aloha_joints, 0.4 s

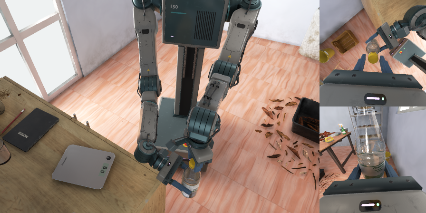R joints 47 -12 47 -117 65 -77, 809 85 87, 33 91 -26, 94 -34 0, 62. L joints 79 -13 33 -3 -111 130, 808 79 233, 0 0 -100, -88 -47 0, 42. Torso joints 731. Camera 1256 47 982, -66 -12 -74, -18 98 0
[1.374, -0.224, 0.571, -0.044, -1.942, 2.264, 0.38, 0.823, -0.205, 0.828, -2.045, 1.126, -1.342, 0.56, 0.731]

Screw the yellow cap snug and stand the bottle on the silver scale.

[1.372, -0.224, 0.577, -0.045, -1.947, 2.264, 0.34, 0.822, -0.205, 0.833, -2.045, 1.127, -1.340, 0.55, 0.731]
